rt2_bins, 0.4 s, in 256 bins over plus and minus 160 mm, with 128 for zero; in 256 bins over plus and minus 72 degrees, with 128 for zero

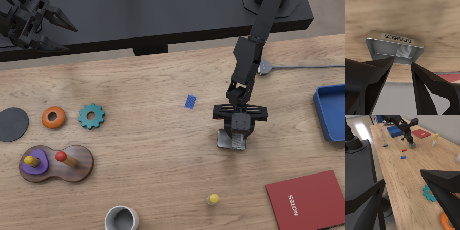R 305 -193 240, 29 79 -54, 96 -26 13, 66. L 577 255 43, 56 -1 -83, 22 97 14, 32. Camera 788 55 894, -34 1 -94, 11 99 -3

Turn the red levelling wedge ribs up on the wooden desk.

0 128 128 128 128 128 128 0 82 108 149 122 133 127 86
